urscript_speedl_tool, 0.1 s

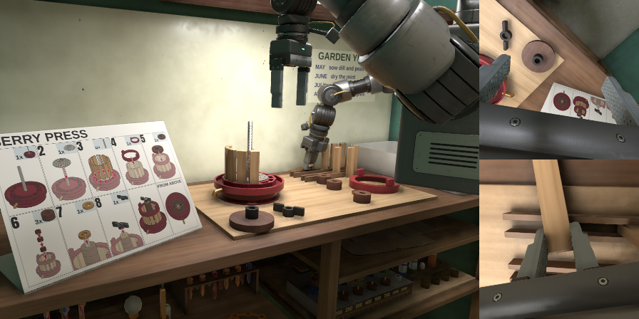R 275 317 1442, -19 97 17, 74 3 67, 27. L 108 37 813, 0 100 0, -54 0 -84, 110. Base. Camera 1169, 0 20 98, 100 -2 0

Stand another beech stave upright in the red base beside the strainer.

speedl(in_tool([0.016, -0.007, -0.081, 0.01, -0.10, 0.05]), a=5) # right
rq_move(255) # right
speedl(in_tool([0.000, 0.000, 0.000, 0.00, 0.00, 0.00]), a=5) # left
rq_move(0) # left
set_base([0.000, 0.000, 0.00])
